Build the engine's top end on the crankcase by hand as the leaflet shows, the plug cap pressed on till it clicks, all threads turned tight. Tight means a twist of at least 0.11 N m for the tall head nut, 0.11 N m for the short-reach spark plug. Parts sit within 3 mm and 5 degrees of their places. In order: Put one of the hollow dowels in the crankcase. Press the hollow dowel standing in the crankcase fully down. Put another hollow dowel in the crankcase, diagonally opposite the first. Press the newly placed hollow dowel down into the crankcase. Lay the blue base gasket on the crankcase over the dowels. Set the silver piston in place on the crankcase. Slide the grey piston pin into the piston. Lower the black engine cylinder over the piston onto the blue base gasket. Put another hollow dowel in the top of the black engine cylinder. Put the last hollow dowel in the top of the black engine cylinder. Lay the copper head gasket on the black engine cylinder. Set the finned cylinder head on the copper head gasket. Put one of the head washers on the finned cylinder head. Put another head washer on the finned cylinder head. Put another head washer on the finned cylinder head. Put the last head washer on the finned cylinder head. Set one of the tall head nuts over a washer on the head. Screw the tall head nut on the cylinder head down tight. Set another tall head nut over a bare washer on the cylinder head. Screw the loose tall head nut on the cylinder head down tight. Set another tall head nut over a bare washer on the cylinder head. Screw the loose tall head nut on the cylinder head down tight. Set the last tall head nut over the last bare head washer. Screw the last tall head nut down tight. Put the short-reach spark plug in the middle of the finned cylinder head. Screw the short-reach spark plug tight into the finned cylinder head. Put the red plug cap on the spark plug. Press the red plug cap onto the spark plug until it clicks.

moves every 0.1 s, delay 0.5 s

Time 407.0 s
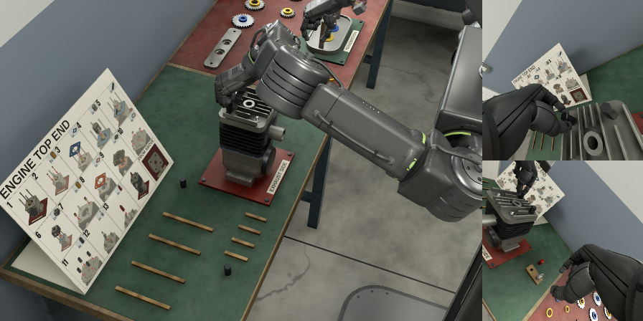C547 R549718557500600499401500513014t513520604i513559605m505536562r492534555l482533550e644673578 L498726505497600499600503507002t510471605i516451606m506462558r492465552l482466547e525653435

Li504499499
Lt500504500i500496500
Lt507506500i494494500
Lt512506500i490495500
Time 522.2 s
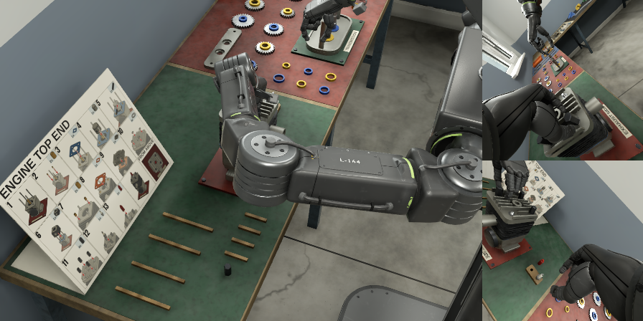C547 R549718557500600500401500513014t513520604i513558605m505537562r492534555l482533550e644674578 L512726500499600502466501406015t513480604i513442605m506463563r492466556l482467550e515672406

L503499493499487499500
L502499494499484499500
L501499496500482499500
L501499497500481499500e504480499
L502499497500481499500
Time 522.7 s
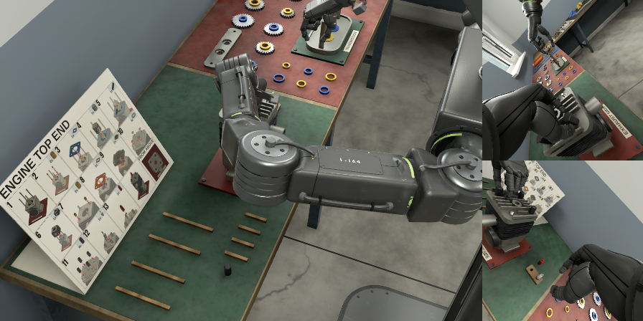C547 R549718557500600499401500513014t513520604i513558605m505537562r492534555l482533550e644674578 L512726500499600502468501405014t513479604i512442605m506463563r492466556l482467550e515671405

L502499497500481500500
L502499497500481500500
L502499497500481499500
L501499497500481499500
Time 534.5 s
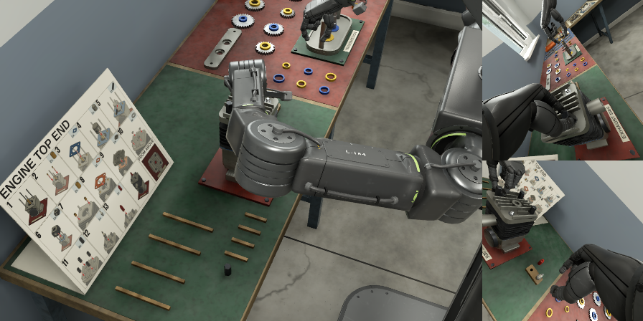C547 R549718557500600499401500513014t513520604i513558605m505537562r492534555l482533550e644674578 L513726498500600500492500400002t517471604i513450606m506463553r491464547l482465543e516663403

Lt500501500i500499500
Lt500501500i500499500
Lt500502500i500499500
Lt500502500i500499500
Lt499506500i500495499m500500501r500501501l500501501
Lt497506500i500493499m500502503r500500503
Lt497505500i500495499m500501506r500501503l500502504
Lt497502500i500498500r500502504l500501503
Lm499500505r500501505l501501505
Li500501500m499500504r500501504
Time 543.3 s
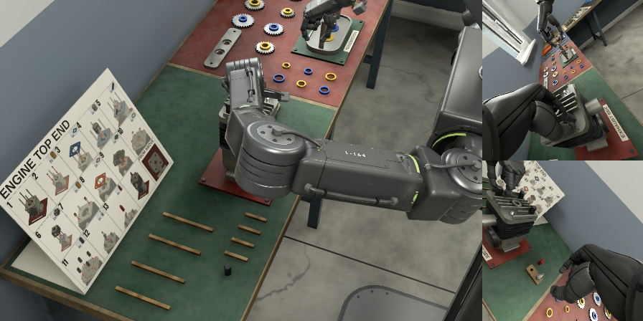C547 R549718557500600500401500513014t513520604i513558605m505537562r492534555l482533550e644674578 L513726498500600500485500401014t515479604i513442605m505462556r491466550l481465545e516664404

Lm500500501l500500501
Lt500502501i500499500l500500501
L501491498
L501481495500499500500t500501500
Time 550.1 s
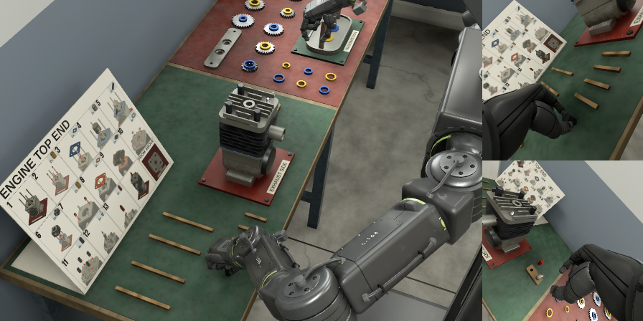C547 R549718557500600500401500513014t513520604i513558605m505537562r492534555l482533550e644674578 L497779432500600500575500434003t513474604i513452606m506463558r492466552l482467547e532692357

L502479503500499500500m500499498r500499498l500499499
L505468513500496500500
L508461525500492500500e491487509
L511455537500488500500
L513451544500486500500
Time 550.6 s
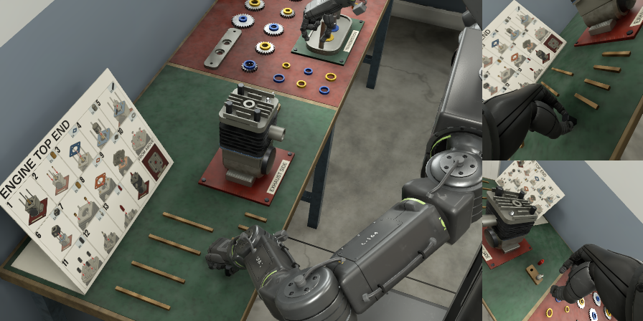C547 R549718557500600500401500513014t513520604i513558605m505537562r492534555l482533550e644674578 L497779432500600500575500434003t513474604i513452606m506463554r492467550l482466544e532692357

L515448547500485500500
L516447548500485500500
L516446548500485500500e474481547
L516447549500485500500e475472556
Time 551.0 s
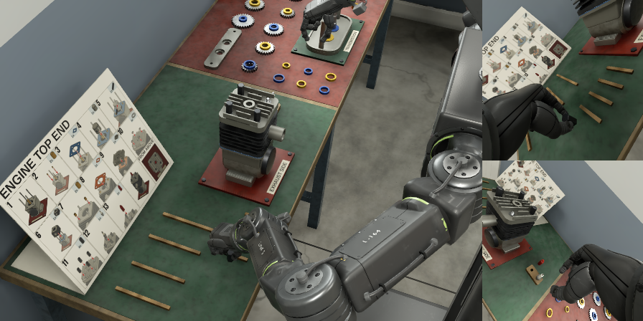C547 R549718557500600500401500513014t513520604i513558605m505537562r492534555l482533550e644674578 L499769437500600500579500438004t513474604i513452606m506462553r492466548l482466544e532689357

L515447549500485500500e478457561
L515447549500485500500e485445566
L515446549500485500500e495434570
L516446548500485500500e507429572
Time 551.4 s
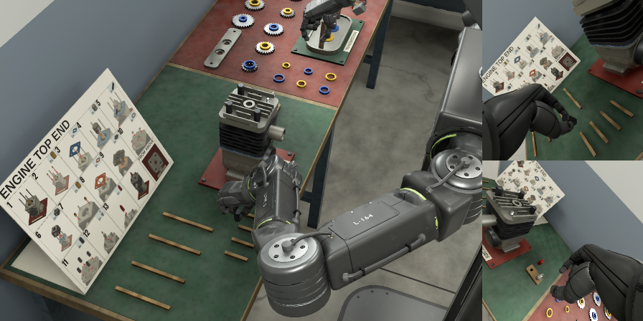C547 R549718557500600500401500513014t513520604i513558605m505537562r492534555l482533550e644674578 L503752452500600500588500452004t513474604i513452606m506462553r492466548l482466544e525685367

L516449550500484501500e517430572
L517455553500484501500e527435574
L518468558500484500500e535446580
L520481563501484500500e540461584
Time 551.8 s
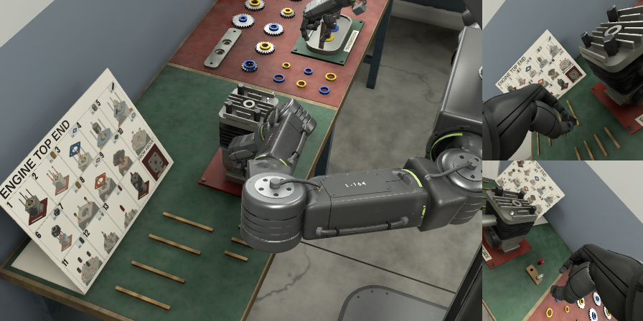C547 R549718557500600500401500513014t513520604i513558605m505537562r492534555l482533550e644673578 L507735469500600500595500468004t513474604i513452606m506462553r492466548l482466544e517673386

L520495565501484500500e535485581
L519504561501486501500e523512570
L515512545501490500500e510526550
L510518527501494500500e502528532
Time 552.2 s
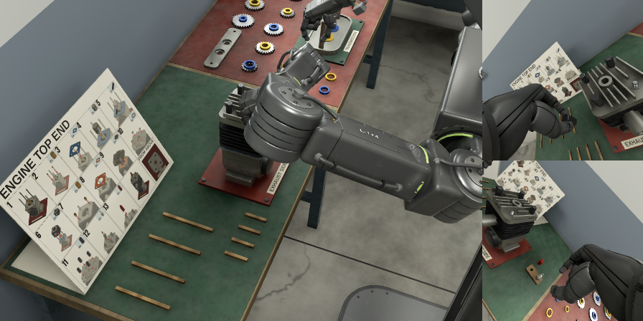C547 R549718557500600500401500513014t513520604i513558605m505537562r492534555l482533550e644674578 L512719486500600500599500485004t513474604i513452606m506462553r492466548l482466544e520650409

L505515511
hold
hold
hold
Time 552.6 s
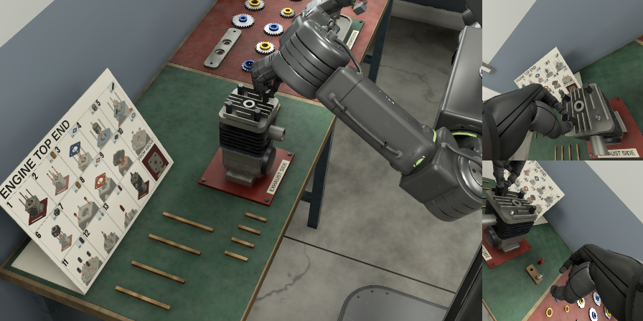C547 R550718558500600500401500513014t513520604i513558605m505537562r492534555l482533550e644673578 L518717507500600500600500503004t513474604i513452606m506462553r492466548l482466544e531642435

hold
hold
hold
hold
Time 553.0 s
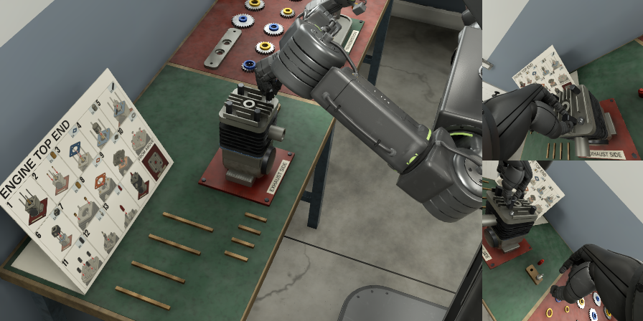C547 R549718557500600500401500513014t513520604i513558605m505537562r492534555l482533550e644673578 L520722512500600500600500507004t513474604i513452606m506462553r492466548l482466544e532649443

L500500497
hold
hold
hold
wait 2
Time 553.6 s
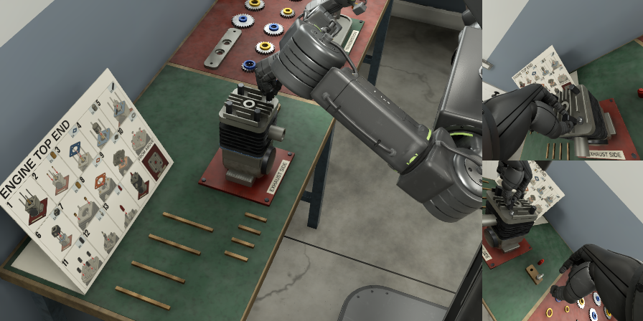C547 R549718557500600499401500513014t513520604i513558605m505537562r492534555l482533550e644673578 L520722512500600500600500506004t513474604i513452605m506462553r492466548l482466544e532649443

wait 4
L500500500
L500500502
L500501504499500500500
L500502504
L500502504
L499503502
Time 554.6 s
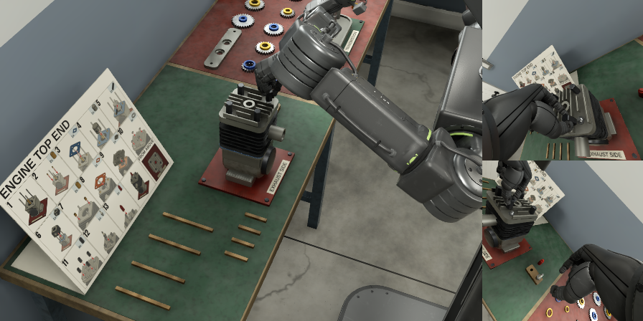C547 R549718557500600500401500513014t513520604i513558605m505537562r492534555l482533550e644673578 L520722511500600500600500506004t513474604i513452606m506462553r492466548l482466544e532649443

L500503500
L500504499
L501504499
L501499499
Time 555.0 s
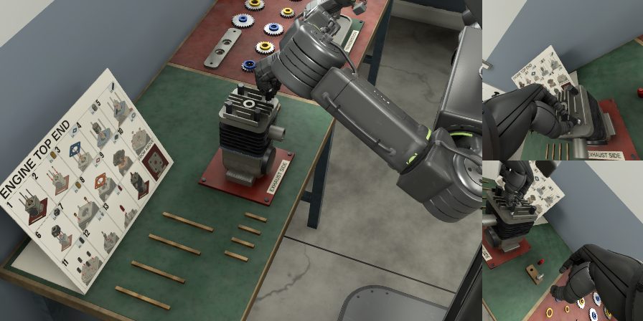C547 R549718557500600500401500513014t513520604i513558605m505537562r492534555l482533550e644673578 L519723513500600499600500507004t513474604i513452606m506462553r492466548l482466544e532650444

Lt502489497i501510497r500499499l500499499
hold
hold
hold
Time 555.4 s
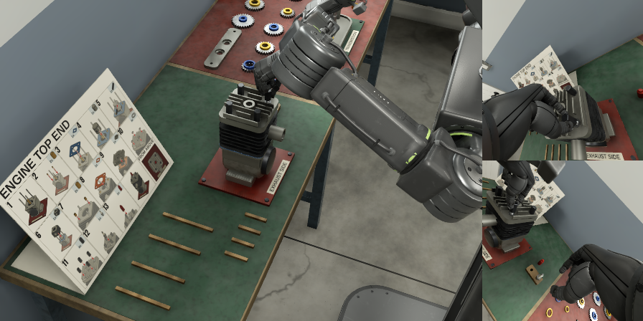C547 R549718557500600500401500513014t513520604i513558605m505537562r492534555l482533550e644673578 L519724514500600499600500507004t512474604i513452605m506462553r492466548l482466544e532651445

hold
L500497498
L500494497500500499500
L500495494
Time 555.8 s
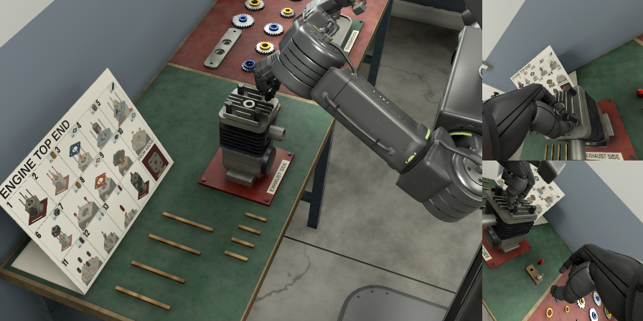C547 R549718557500600499401500513014t513520604i513558605m505537562r492534555l482533550e644673578 L519724514500600499600500506004t513473604i513451606m506462553r492465547l482465543e532651445

L501497491
L501499492
L501499494
hold
hold
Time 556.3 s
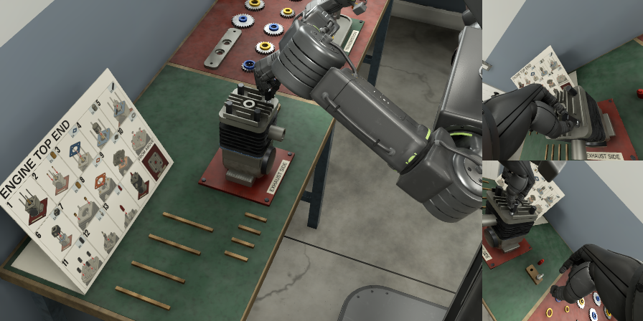C547 R549718557500600499401500513014t513520604i513558605m505537562r492534555l482533550e644673578 L519723514500600499600500507004t513473604i513451606m506462553r492465547l482465543e532651445

hold
hold
hold
hold
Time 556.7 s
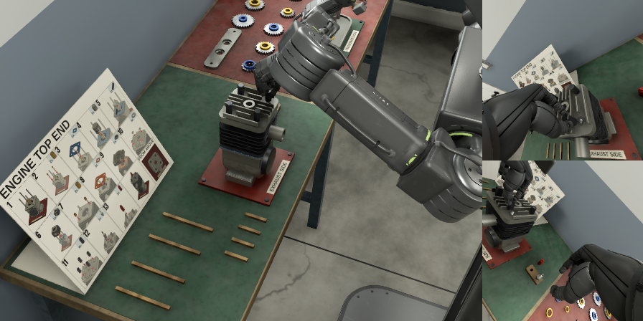C547 R549718557500600500401500513014t513520604i513558605m505537562r492534555l482533550e644673578 L519722512501600499600499506004t513473604i513451606m506462553r492465547l482465543e531650443

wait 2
L501499499
L501500501500500501500
L501500502500500502500
L501501503
L501501503500500503500
L501501503e506499508
L501501502499500502500
L500501501
